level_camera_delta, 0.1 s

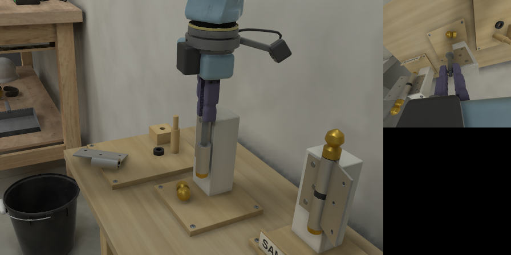R 34 222 527, 1 100 -1, -37 1 93, 11. Camera 371, 2 43 90, 100 -5 0

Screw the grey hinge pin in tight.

R499500500500499500490
